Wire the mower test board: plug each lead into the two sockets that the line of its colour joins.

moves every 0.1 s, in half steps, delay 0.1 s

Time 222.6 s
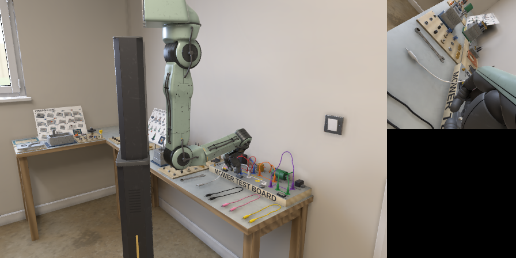C514 R554644598524596512456500590004t522540628i524573631m508552590r487548580e484595523

hold
R483488510495500510500
R462482523487500522500
R435498540484500531500
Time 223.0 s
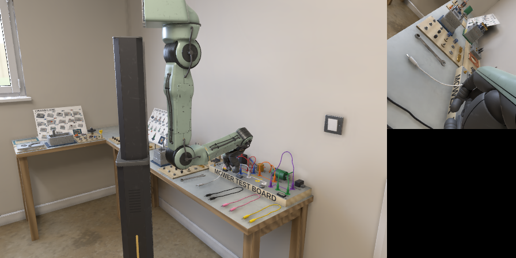C514 R549642600516598508455500590004t522540628i524573631m508552590r487548580e487595524

R414522550482500539500
R405542555481500542500
R405554555481500542500
R416562546482502539500
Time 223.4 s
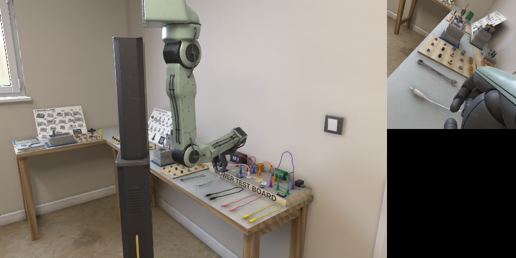C514 R528650611486599492455501590004t522540628i524573631m508552590r487548580e493594530

R431566540485502537500
R451562527488502531500
R473552517490502522500
R486532508497500514500
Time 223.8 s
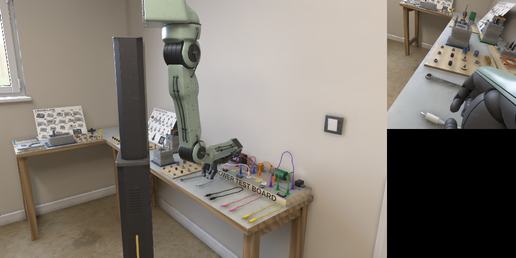C514 R515663617464591481456501590004t522540628i524573631m508552590r487548580e500593539

R496512500
hold
R499500498500502500500
hold
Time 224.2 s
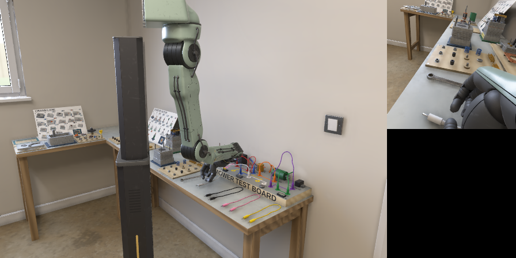C514 R515665617462591481456500590004t522540628i524573631m508552590r487548580e500593539

R501502502
R503510501
R503520501501502497500
R503524501502504496500
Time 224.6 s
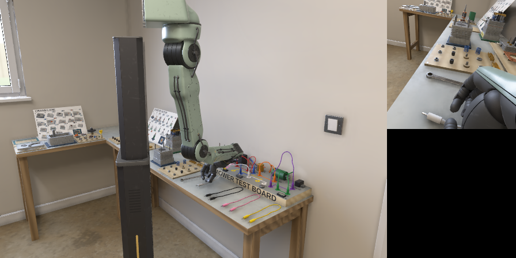C514 R515667618462591482457500590004t522540628i524573631m508552590r487548580e501593540

R500524500
R500522500
R500518500
R500512500
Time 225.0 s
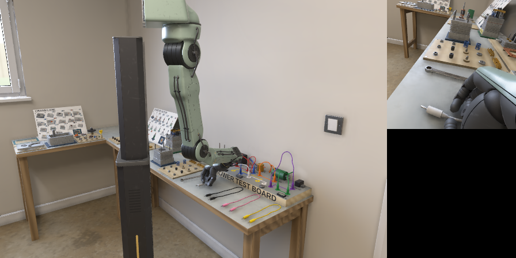C514 R515672618463591483458500591004t523540628i524573631m508552590r487548580e501593540

hold
hold
Rt499501501i500498500
R500502500t499503501i500495501
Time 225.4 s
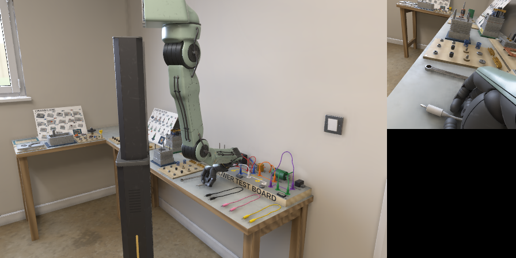C514 R515672618463591483458500591004t523540628i524573630m508552590r487548580e501593540

Ri500495500
R499504498t499504500i501495500
Rt499503500i501495500
Rt499503500i500495500
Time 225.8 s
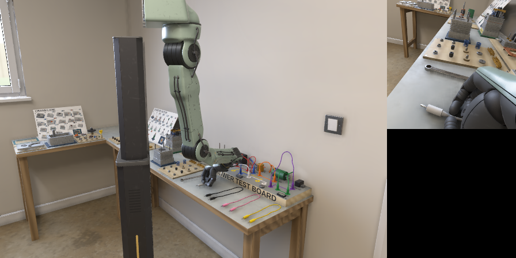C514 R515672618463591483458500591000t523544628i525566631m508552590r487548580e501593540

Rt499503501i500495500
R498502501t499503500i500495499
R498490501t499504500i501495498
R499476498
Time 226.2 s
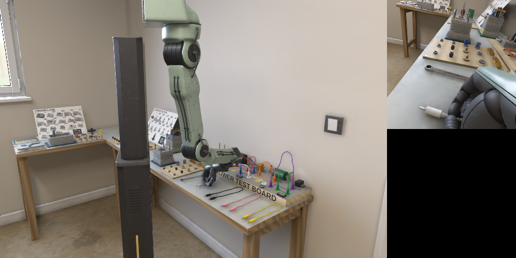C514 R515671618463591483458500591000t523545629i525563632m508552590r487548580e501593540

R500466500t500501499i501498498
R500468500t500505497i501494496m500500497r500500498
R500482500500500500500t501508495i502491494m500499496r500500496
R500494500t501509495i502490494
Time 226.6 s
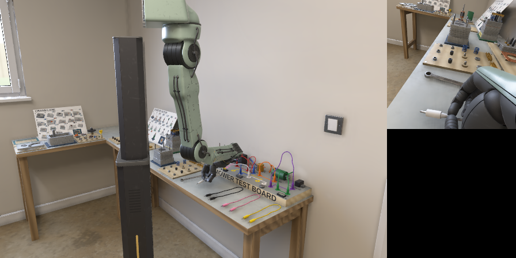C514 R515665618463592483458500591000t523546629i525563631m508552587r487548578e499593538

Rm500500496r500500496
R500500500t500506497i500493496m500500496r500500497
Rt499504498i499495497m500500496r500500497
Rm500500496r500501497
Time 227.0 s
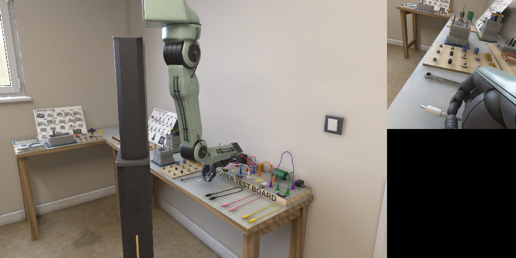C514 R515665618463591483458500591000t523546629i525562631m508552582r487548573e499593538

Rm500500496r500501497
Rr500501497
R500496500501500497500t500505498i501494497m500501498r500501498
R504478500504502491500t501509496i502491495m500502499r500502499
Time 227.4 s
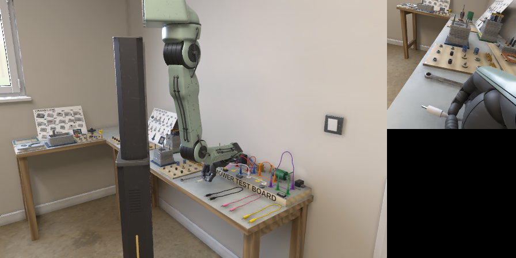C514 R515665618464592483458500591000t523545629i525562631m508552578r487550570e499593538

R508456498507502484500t501512494i502488493m500502499r500501499
R517438494510502475500t502514493i503487492m500501499r500501499
R527430491512502469500t501516491i502485489m500500499
R541426487514502466500t502520488i503481486m500500499r500501499
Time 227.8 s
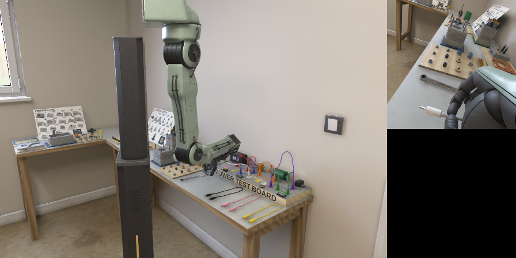C514 R520652617481598491460501592000t523546629i525562631m508554577r487551569e493594530

R561422484516502460500t503522486i505479484m500500499
R576424482515502456500t504524484i506477482
R588432479517504455500t504525483i506476481
R596442477517504455500r500500499
